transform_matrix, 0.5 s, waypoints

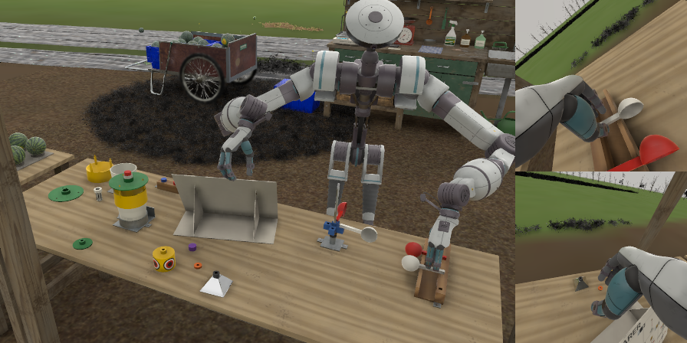R 746 -421 342, 26 27 -93, 70 -71 -1, 50, tips 21 23 153, 30 93 154, 6 93 154. L 758 288 84, 0 0 -100, -98 20 0, 24, tips 21 -36 153, 30 -80 155, 5 -81 154. Base. Camera 2161 -46 1085, -87 -19 -45, -22 98 1
right matrix: 0.665 0.700 0.261 0.746 0.647 -0.714 0.265 -0.421 0.372 -0.007 -0.928 0.342; gripper: 0.050; thumb: 0.021 0.023 0.153; index: 0.030 0.093 0.154; middle: 0.006 0.093 0.154
left matrix: -0.203 -0.979 -0.004 0.758 -0.979 0.203 -0.003 0.288 0.003 0.003 -1.000 0.084; gripper: 0.024; thumb: 0.021 -0.036 0.153; index: 0.030 -0.080 0.155; middle: 0.005 -0.081 0.154
base: 0.000 0.000 0.000

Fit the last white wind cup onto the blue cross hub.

right matrix: 0.665 0.700 0.261 0.746 0.648 -0.714 0.265 -0.421 0.372 -0.007 -0.928 0.341; middle: 0.006 0.094 0.154
left matrix: -0.203 -0.979 -0.004 0.757 -0.979 0.203 -0.002 0.288 0.003 0.003 -1.000 0.061; thumb: 0.021 -0.035 0.153
